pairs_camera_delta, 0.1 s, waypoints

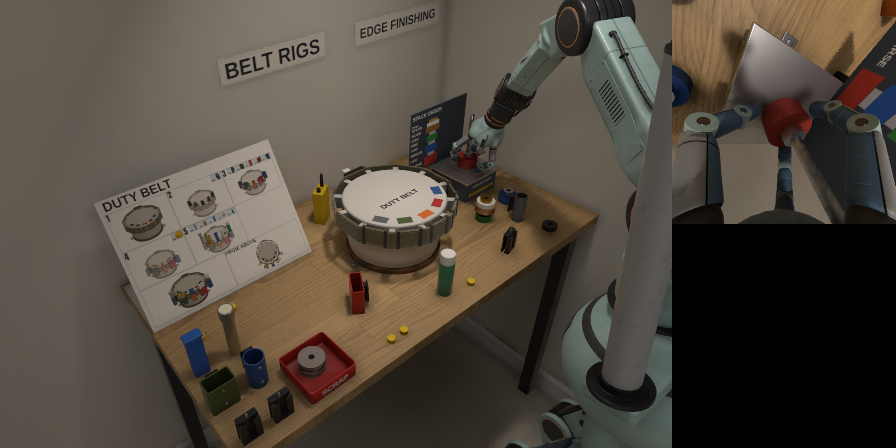R 379 -186 1466, -22 54 81, -57 -75 34, 63, tips 0 -38 146, 34 21 147, -35 21 146. Camera 832, -4 -81 -59

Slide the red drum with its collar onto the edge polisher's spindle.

position x=+1 y=-2 z=-3 rotation rx=-0.3 ry=-0.1 rz=+0.1 grip=+1 thumb thumb_x=+0 thumb_y=-1 thumb_z=+0 index index_x=+1 index_y=-1 index_z=+0 middle middle_x=+1 middle_y=-1 middle_z=+0
